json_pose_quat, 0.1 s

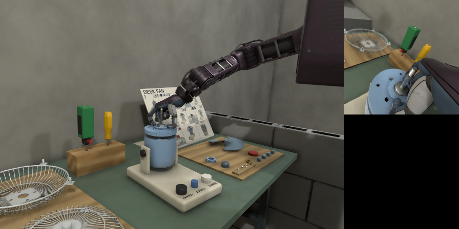R 478 108 174, -8 31 -95, 93 38 4, 23, tips 13 15 91, 13 63 92, 5 38 53, -8 35 47, -18 35 42. Base. Camera -21 635 363, 64 -74 -20, -75 -66 4
{"arm": {"position": [0.478, 0.108, 0.174], "rotation": [0.122, -0.548, -0.820, -0.107], "gripper": 0.023, "thumb": [0.013, 0.015, 0.091], "index": [0.013, 0.063, 0.092], "middle": [0.005, 0.038, 0.053], "ring": [-0.008, 0.035, 0.047], "little": [-0.018, 0.035, 0.042]}, "base": [0.000, 0.000, 0.000]}

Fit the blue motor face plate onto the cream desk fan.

{"arm": {"position": [0.478, 0.108, 0.168], "gripper": 0.008, "thumb": [0.014, 0.025, 0.089], "index": [0.015, 0.053, 0.088], "middle": [0.005, 0.038, 0.052], "little": [-0.018, 0.035, 0.043]}}
